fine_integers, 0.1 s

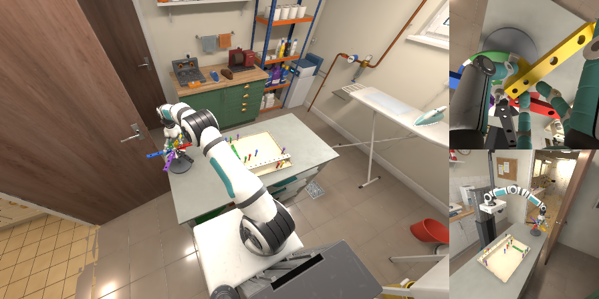R 748 193 191, 3 0 -100, -49 -87 -2, 36, tips 0 -27 146, 113 -37 129, 15 22 147, -14 21 146, -112 -37 129. Base. Camera 15 159 933, 58 -25 -78, -39 -92 0
74822,19266,19073,-30269,7984,-484,3644,0,-2703,14646,11284,-3661,12920,1534,2163,14674,-1419,2073,14572,-11230,-3654,12947,0,0,0

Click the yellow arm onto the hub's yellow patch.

74551,19215,18888,-30267,8013,-445,4484,0,-2686,14641,11254,-3656,12960,1517,2137,14685,-2464,2865,14975,-11214,-3606,12984,-6,-1,1
